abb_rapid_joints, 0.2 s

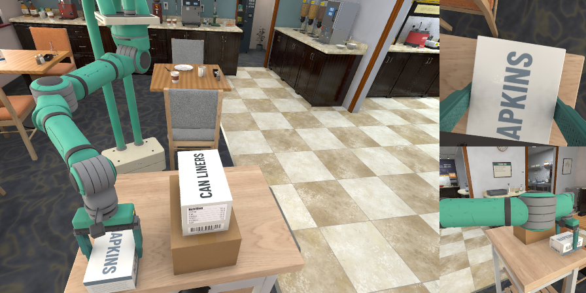R joints 55 89 -95 66 -93 79 -145, 757 -315 921, 11 -5 -99, -41 -91 0, 113. Camera 1160 -295 1546, -64 49 -59, 56 82 7
MoveAbsJ [54.9,88.8,-95.3,65.6,-93.1,79.1,-144.7], vmax, fine, tool0;
g_MoveTo 113.4;

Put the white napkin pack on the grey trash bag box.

g_MoveTo 105.0;
